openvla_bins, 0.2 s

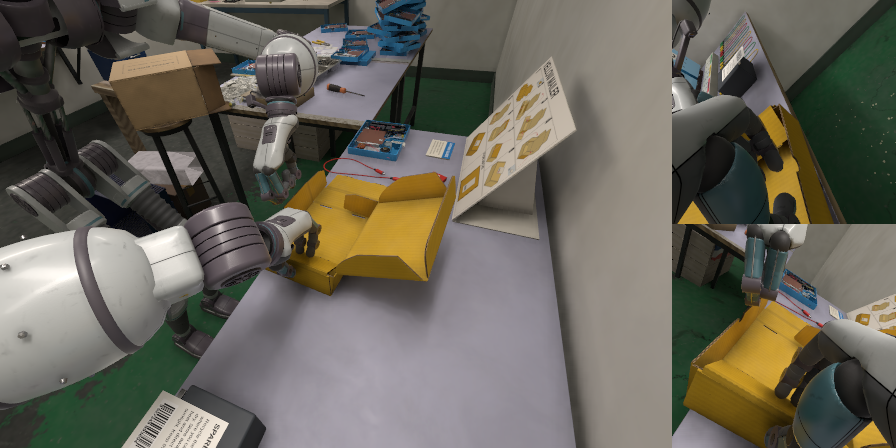R -79 70 607, 9 61 79, 42 -74 52, 34, tips 21 31 153, 30 84 155, 6 86 155. L -109 -71 709, 30 71 63, 32 -70 64, 15, tips 24 -34 134, 26 -83 135, 8 -55 93. Base. Camera 533, -5 -72 -70

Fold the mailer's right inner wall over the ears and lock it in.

128 128 128 128 128 128 71 128 128 128 128 128 128 128 128 128 158 117 123 140 135 127 33 128 128 128 128 128 128 128 128 128 128 128 128
